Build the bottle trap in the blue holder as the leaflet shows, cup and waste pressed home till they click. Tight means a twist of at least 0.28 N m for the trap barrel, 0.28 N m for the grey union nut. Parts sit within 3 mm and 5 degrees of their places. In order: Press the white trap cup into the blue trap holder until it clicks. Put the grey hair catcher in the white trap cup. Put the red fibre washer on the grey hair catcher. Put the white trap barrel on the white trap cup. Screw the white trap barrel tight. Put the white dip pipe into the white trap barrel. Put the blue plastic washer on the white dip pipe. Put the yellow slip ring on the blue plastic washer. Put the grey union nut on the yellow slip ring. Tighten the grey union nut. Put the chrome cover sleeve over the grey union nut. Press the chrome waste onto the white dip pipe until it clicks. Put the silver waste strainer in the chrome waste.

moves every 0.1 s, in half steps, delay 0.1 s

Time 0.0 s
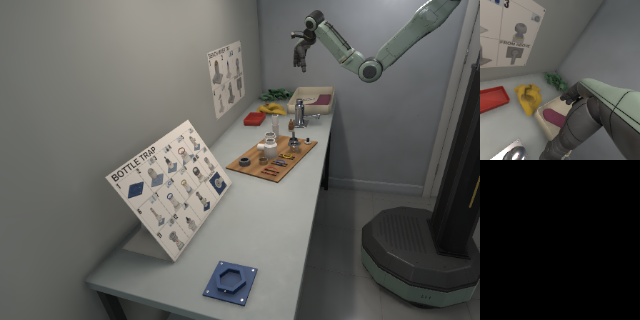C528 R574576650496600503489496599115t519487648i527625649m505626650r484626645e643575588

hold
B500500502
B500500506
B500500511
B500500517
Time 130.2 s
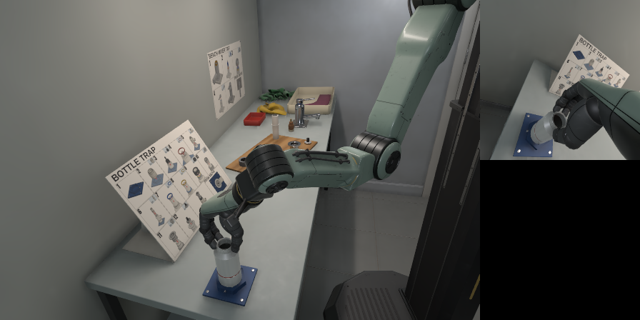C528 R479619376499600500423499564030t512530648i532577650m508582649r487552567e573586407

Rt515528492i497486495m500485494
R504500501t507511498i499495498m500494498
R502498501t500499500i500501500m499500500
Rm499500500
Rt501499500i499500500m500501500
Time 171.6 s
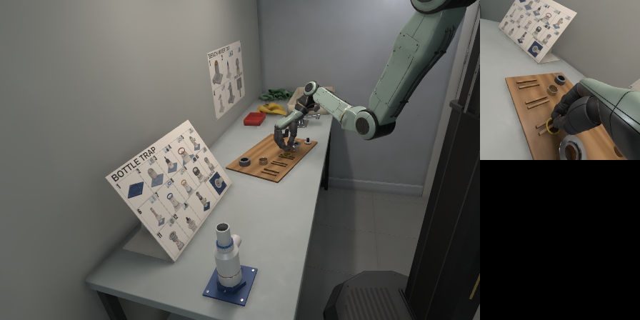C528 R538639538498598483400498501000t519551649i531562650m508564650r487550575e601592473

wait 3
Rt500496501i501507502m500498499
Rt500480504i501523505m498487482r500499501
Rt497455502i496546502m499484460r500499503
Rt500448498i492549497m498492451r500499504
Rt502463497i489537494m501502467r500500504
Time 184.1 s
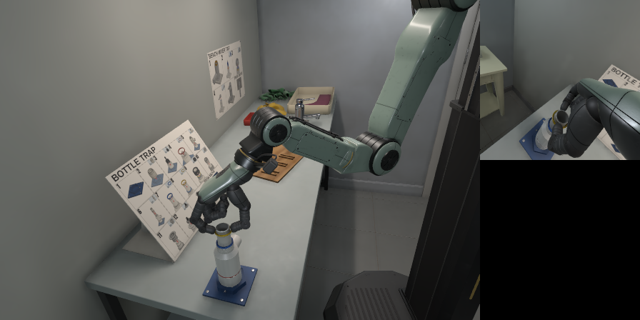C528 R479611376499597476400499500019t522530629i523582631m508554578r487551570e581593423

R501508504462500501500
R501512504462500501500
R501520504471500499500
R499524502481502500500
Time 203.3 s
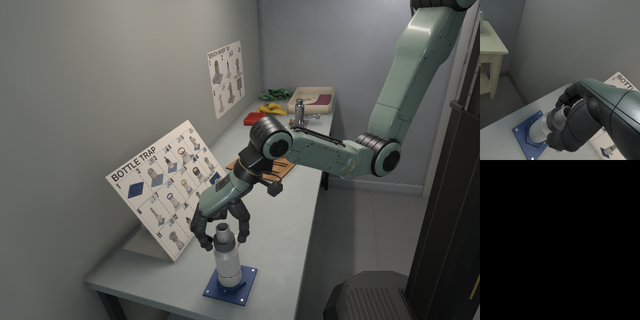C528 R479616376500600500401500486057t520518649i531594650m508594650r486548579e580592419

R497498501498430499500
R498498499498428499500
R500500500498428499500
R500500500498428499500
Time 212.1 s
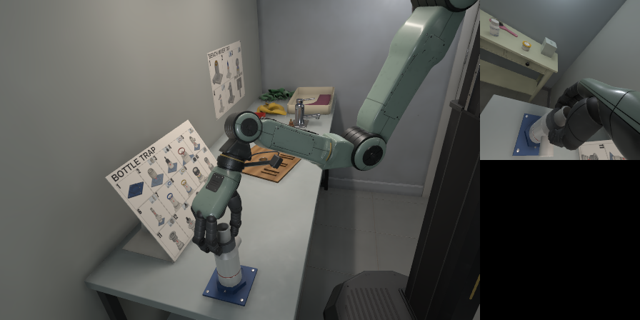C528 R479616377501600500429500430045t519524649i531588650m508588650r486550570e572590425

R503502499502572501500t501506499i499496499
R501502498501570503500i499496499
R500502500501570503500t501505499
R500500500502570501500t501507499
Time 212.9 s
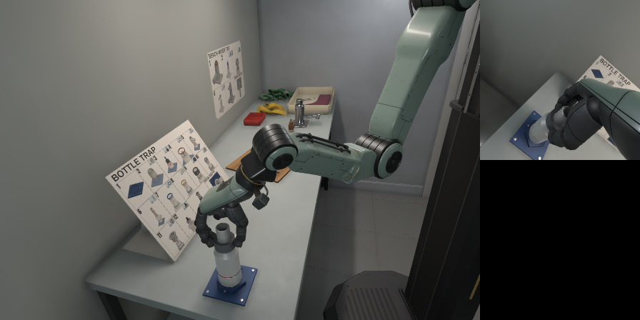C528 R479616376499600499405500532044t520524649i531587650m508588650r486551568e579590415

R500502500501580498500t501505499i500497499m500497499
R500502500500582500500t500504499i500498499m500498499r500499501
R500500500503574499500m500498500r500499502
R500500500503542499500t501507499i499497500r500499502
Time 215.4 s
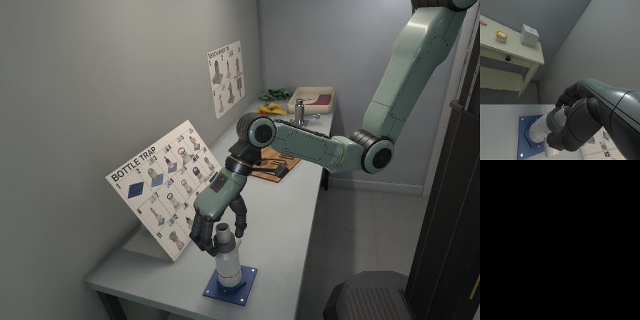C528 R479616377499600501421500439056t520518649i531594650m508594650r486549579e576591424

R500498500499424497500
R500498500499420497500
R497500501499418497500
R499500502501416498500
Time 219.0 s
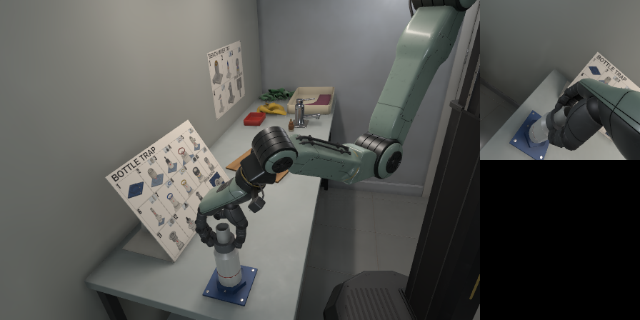C528 R479616376500600500408500539045t520524648i531587649m508588649r486551571e577589412

R500500500501582498500t501510498m500496499r500501498
R500500500501574498500t501508499m500497499r500501498
R500500500503542499500t500506499i499497499m500498499r500501498
Rt500504500m500499500
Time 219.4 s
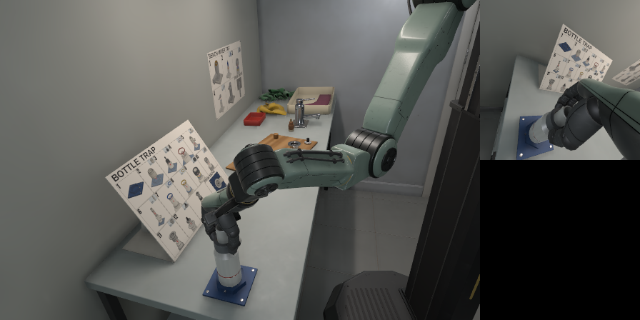C528 R479616376499600500447500585044t520524649i531587650m508587650r486551569e567581402

R502498501i500498500r500499501
Ri500497500r500499502
Rt500503500i500498500m500499500
Rt500501500i499499500r500501499
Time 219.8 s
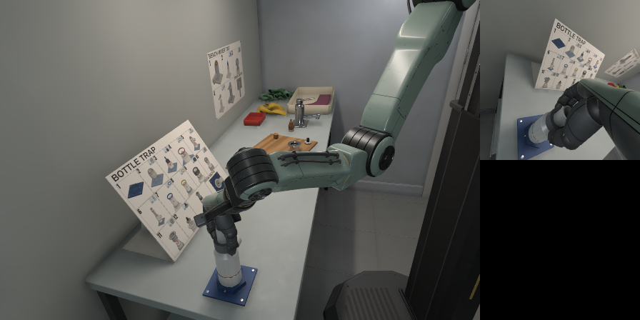C528 R479616376500600501451499587045t520524649i531587650m509588650r486551570e566579401

R500500500498496499500t500499500i499500500m500500499
R500500500498482499500i500501500m500501500
R502500501500464500500t500499500
R502500501500440500500t500499499i500501499m500502500
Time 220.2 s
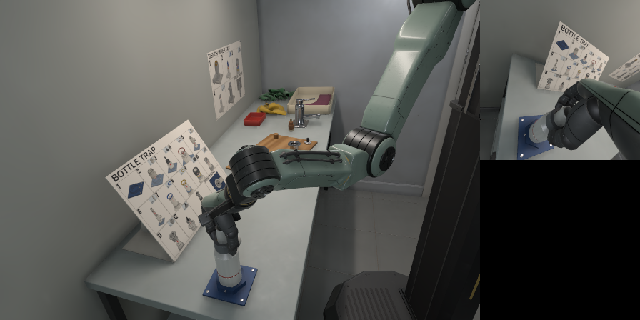C528 R479616376500600500443500582047t520522649i531589650m508589650r486552569e567580402

R500500500499424502500t500496500i500504500m500504500
R500500500499420502500t500496500i500505500m500505500
R501500503499422502500i500503500m500503500r500499502
R499500502498424499500r500498506
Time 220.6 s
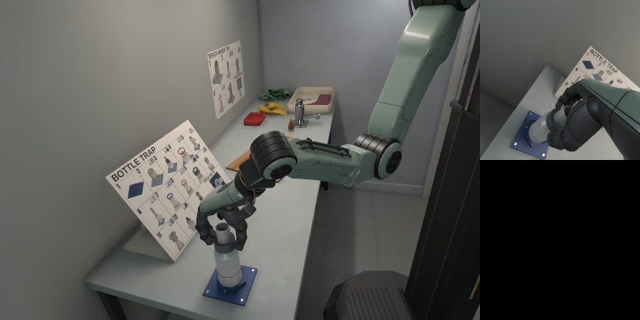C528 R479616376500600501408500538055t520519649i531593650m508593650r486552569e576588411

R500500500498426499500r500497508
R500500500497428501500r500499506
R500500500497428501500r500499504
R499500502498428499500r500500503
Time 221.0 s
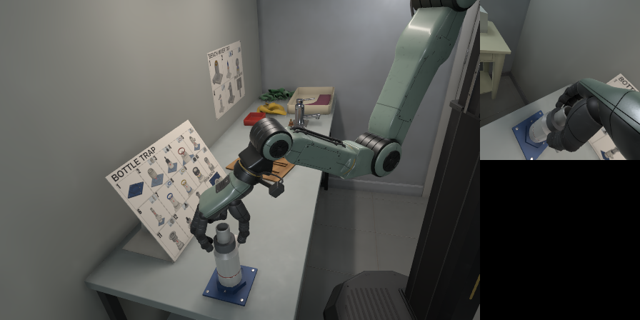C528 R479616376500600501402500483056t520518649i531593650m508594650r487549577e580592419

R497500501498430499500
R498500499498430499500
R500500500498428499500
R500498500498426499500
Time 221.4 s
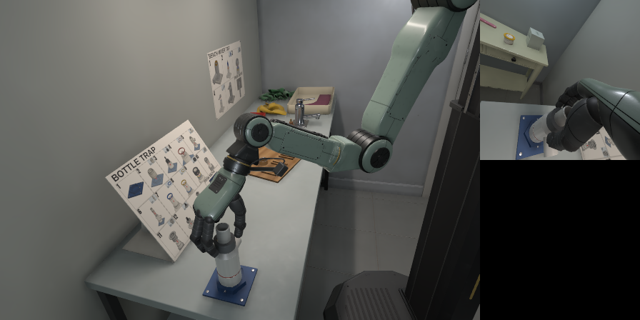C528 R479616376499600501425500434056t520518649i531593650m508594650r487549579e576591424

R500498500499424497500
R497500501499422497500
R497500501499420497500
R500498500499416497500
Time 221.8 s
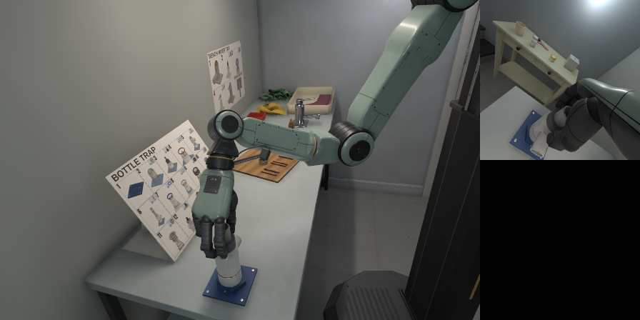C528 R479616377499600500475500403056t520518649i531593650m508594650r487549579e564585425

R500498500499416497500
R500498500501418498500
R500498500501434498500
R500496500501468498500
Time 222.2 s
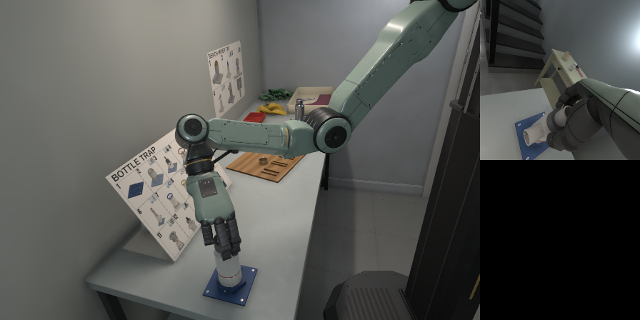C528 R479616377500600500536500407056t520518649i531593650m508594650r487549579e548573422

R502496501501492498500
R502498501
hold
Rt500503500i500497500m500497500
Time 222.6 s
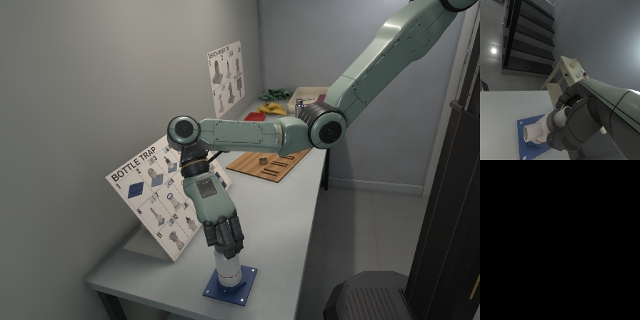C528 R479616377500600500544500410056t520518649i531593650m508594650r487549579e544569421

Rt500505500i500495500m500495500
Rt500505500m500495500
Rt499500500i500501500m500499500
R500500500500506500500t500506499i500498500m500498499r500500499
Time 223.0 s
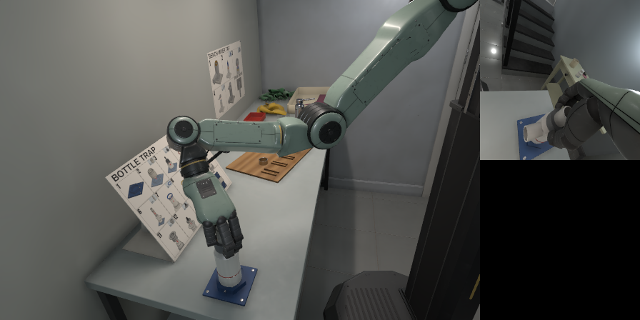C528 R479616377501600500544500410048t520522649i531589650m508589650r487549579e544569421

R500500500500520500500t501514497i499493499m499494498r500500497
R500500500499540502500t502521495i499489498m499490497r500500496
R502500501499564502500t502518496i499492498
R502500501500580500500t501516497m500492498r500500497
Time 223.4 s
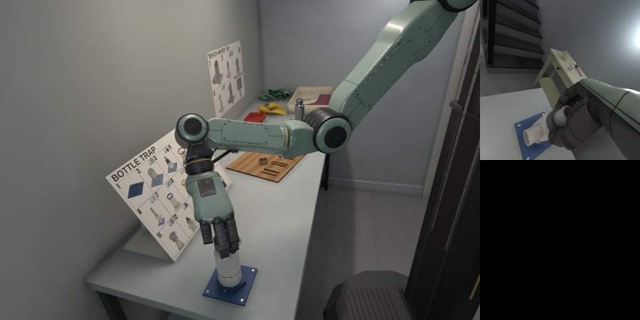C528 R479616377500600500522500402043t520525648i531587650m508587649r487549576e548573422

R501500498500584500500t501514498i499493499m500493499r500500497
R501500498500584500500t501513498r500500497
R502500501499580502500t501512498i500494499m500494499r500501497
R502500501501576503500t501510499i500496500m500496499r500501497
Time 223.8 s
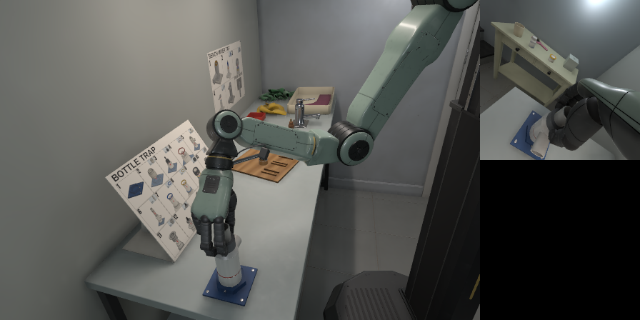C528 R479616376501600500459500409043t519525648i531587650m508587650r487549572e564585425

R500500500502574501500t501508499m500496499r500501497
R500500500500572500500t501506499i499497499m500497499r500501497
R500500500502570501500t501505499i499497499r500501498
R500500500502570501500t500504500i499498500m500498500r500501500
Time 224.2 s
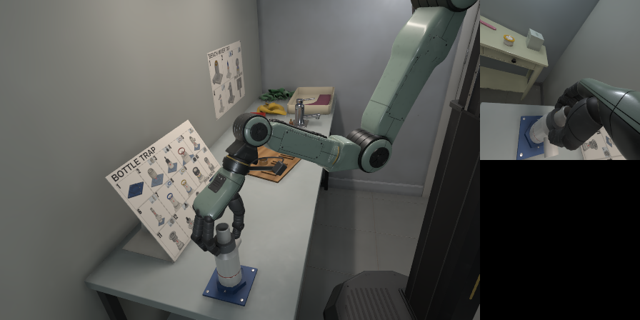C528 R479616376501600499417500445044t519524648i531588650m508588650r486550568e576591424

R500500500502570501500t500506500i500497500m500497500r500500501
R502500501502570501500t500508499i500496499m500496499
R500502500502572501500t500507499
R500502500502572501500t500504499i499497499m500497499
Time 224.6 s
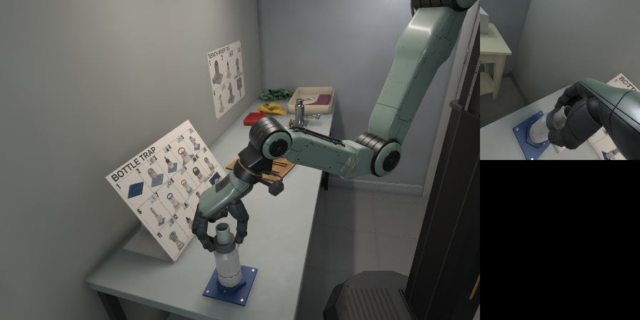C528 R479616376500600499400500496044t519525649i531588650m508588650r486551569e580592420

R500500500502572501500t500503499i499498500r500500501
R500500500502576501500t500504499
R500500500500580500500t500507499i499496500m500496499
R500500500501582498500t501510499r500500499
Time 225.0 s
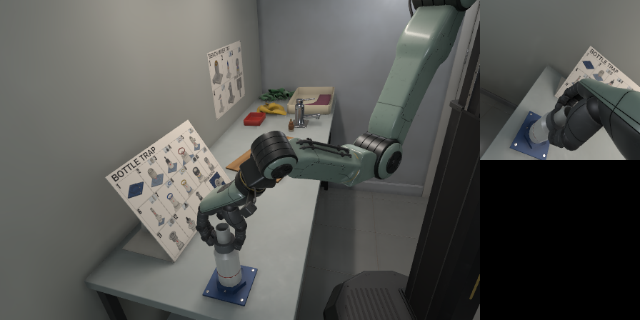C528 R479616376499600500414500552045t519524648i531588650m508588650r486551570e576589411

R500500500501582498500i499495499m500495499r500501498
R502500501503560499500
R501500503503526499500t500508499m500496499
Rt500507499i500496499
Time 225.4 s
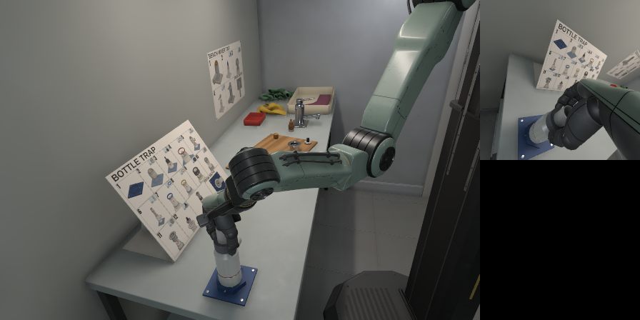C528 R479616376500600500450499587044t519524649i531587650m508587650r486552568e567580401

R501498503500500500500t500506499i500497500m500497500
Rr500500501
R500500500t500503500i499499500m500499500
Rt500501500i499500500m500500499r500500499
R502500501498490499500t500499500m500501500r500500499
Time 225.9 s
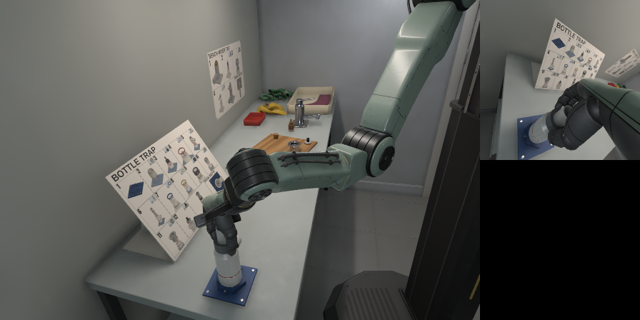C528 R479616376500600501451499587045t520523649i531588650m509588650r486552569e566579401

R502500501498476499500i500501500m500501500
R500500500500454500500t500499500m500501500
R500500500500432500500t500498500i500502500m500502500
R499500502500420500500t500496500i500504500m500505500
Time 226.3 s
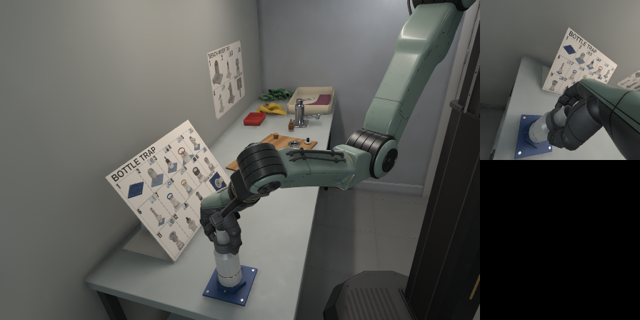C528 R479617376500600500430500571048t520522649i531589650m509589650r486552568e570583404

R500500500499420502500
R500500500497424501500m500502500r500498504
R500500500497424501500r500497507
R500498500497426501500r500497508
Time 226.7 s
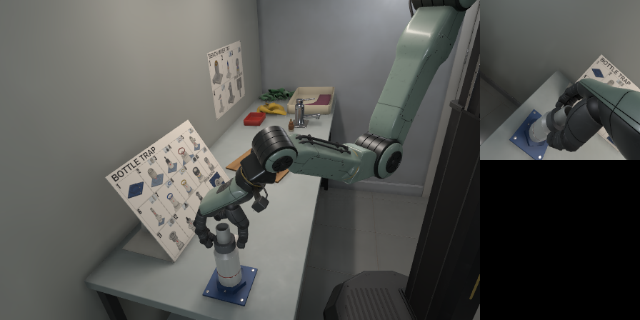C528 R479617376500600501402500519056t520519649i531593650m509594650r487550570e578590414

R500498500497428501500r500499507
R499500502498428499500
R499500502498428499500r500500503
R498498499497428501500
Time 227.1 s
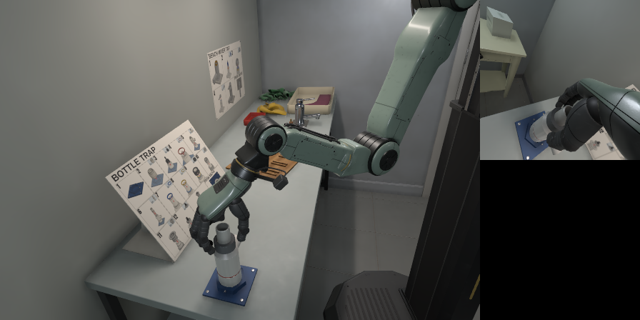C528 R479617377500600501407501464056t520518649i531593650m509593650r487548578e580592421

R498498499497428501500r500500501
R500500500498428499500
R499500502499426497500
R497498501499424497500
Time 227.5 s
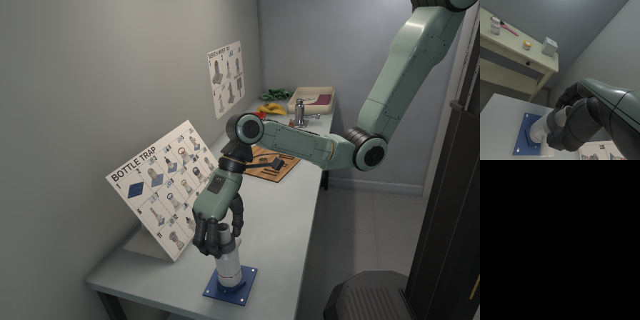C528 R480617376500600500440500420056t520518649i531593650m509593650r487548580e573590425

R498498499498420499500
R500498500498418499500
R500498500499416497500
R498498499501416498500
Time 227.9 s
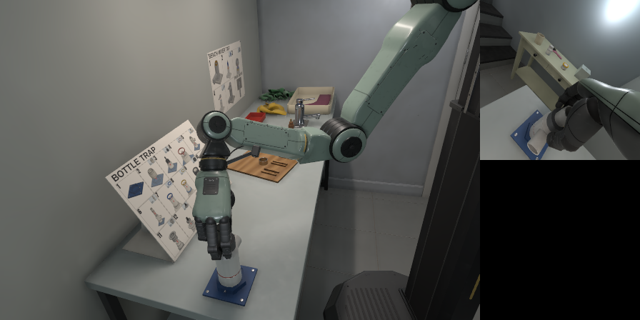C528 R479617377499600500497500400056t520518649i531593650m509593650r487548580e559582425

R498498499500420500500
R500496500499446497500
hold
R500498500500498500500
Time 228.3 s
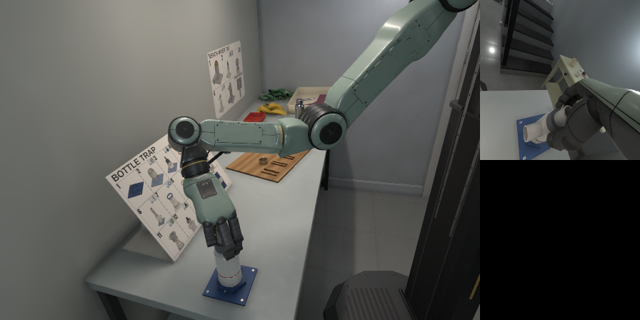C528 R479617376500600499544499410056t520518649i531593650m509593650r487548580e545570421

hold
Rt500501500i500498500m500499500
R500500500t500505500i500495500m500495500
Ri500495500
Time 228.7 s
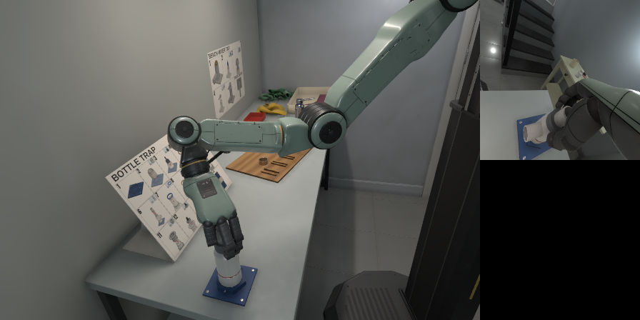C528 R479616376500600499544500410054t520519649i531592650m509593650r487548580e544569421

Rt500505500i500496500m500496500
Rt500504499
R500500500500512500500t500510498i499495499m499496499r500500497
R500500500500528500500t501515497i499493498m499494498r500500496
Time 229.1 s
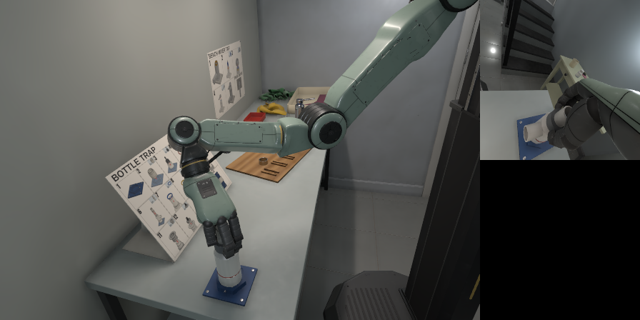C528 R479616377500600500543500410046t520523649i531588650m509588650r487548580e544569421

R500500500500550500500t501513498
R500500500500572500500i500493499m500494498r500500496
R500498500500582500500
R500500500500584500500t501511499m500494499r500500497
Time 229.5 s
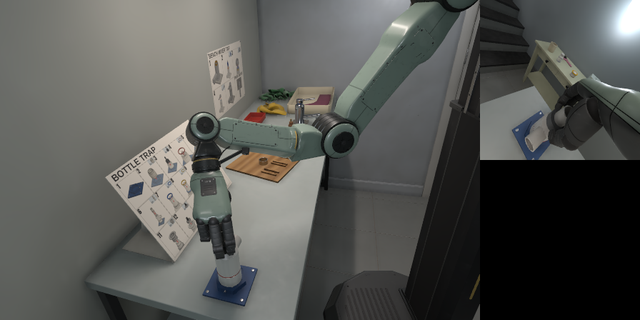C528 R479617377500600500500500400044t519524648i531587650m508588649r487548574e554578424

R500500500499582502500t501509499i499494499m500495499r500501497
R502500501499578502500t501508499i499496499m500496499r500501497
R502500501500576500500t501507499m500497499r500501497
R500500500502572501500t501505499i499497499r500501498
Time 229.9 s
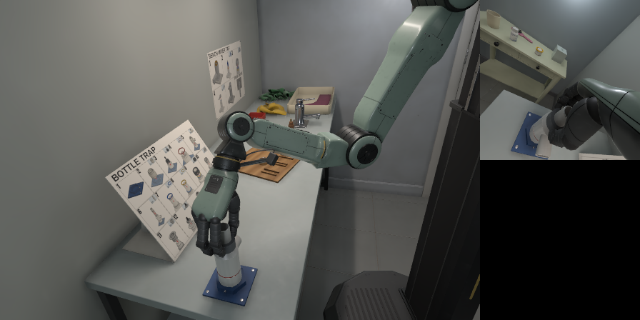C528 R479617376500600499441500419045t519524649i531587650m508588650r487549570e569588425

R500500500502570501500t501504500i499497500r500501499
R502500501500570500500r500501501
R502500501500570500500t501507499i499495499r500501501
R502500501502570501500r500501500
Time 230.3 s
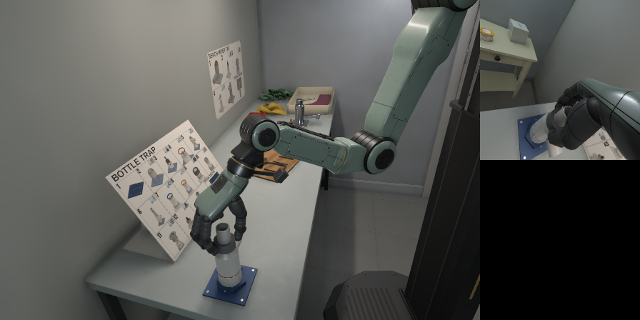C528 R479617376500600499408500462045t520524649i531588650m508588650r486551570e578592423

R500500500502570501500t501505499i500496499
R500500500502572501500
R502500501502574501500t500506499
R502500501502574501500t500508499i499495499m500496499r500500499
